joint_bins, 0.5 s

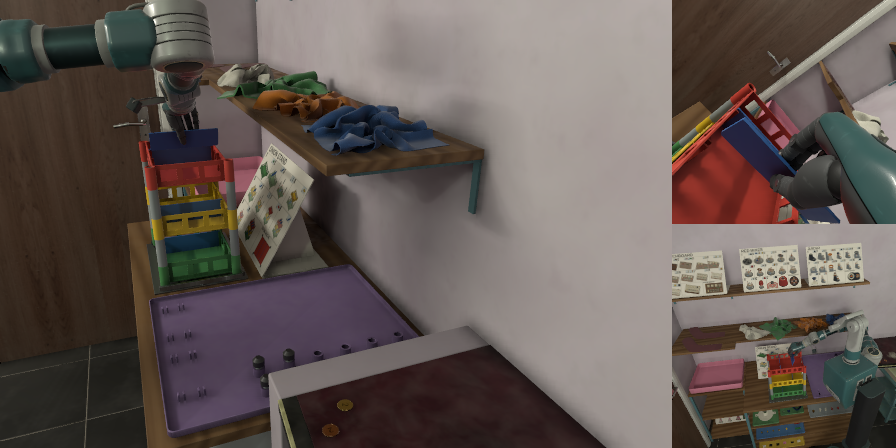R joints 99 37 -115 107 74 -13 4, 542 61 373, 30 25 -92, 22 92 32, 0, tips 15 40 124, 20 55 125, 4 54 125, -13 51 122, -28 52 109. Torso joints 881. Base. Camera -66 -1144 679, 64 67 -38, 73 -69 1

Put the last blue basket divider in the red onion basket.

112 130 136 126 106 126 136 0 128 128 128 128 128 128 128 128 128 128 128 128 128 128 128 128 128 128 128
